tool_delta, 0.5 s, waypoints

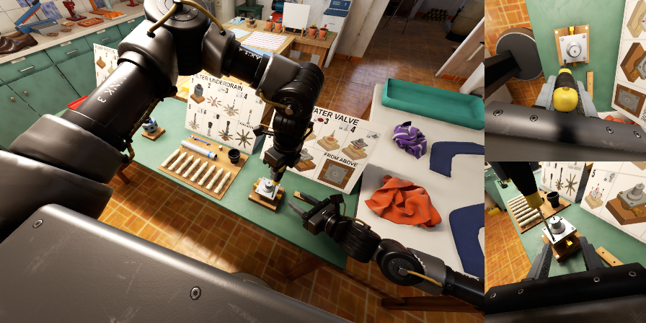R 189 574 282, -50 42 75, 83 0 55, 46. L 113 475 329, 0 100 0, 75 0 66, 33. Base. Camera 706, 0 79 62, 100 0 0

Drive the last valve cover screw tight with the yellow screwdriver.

R500500500 L499503502500500634468 B500500500
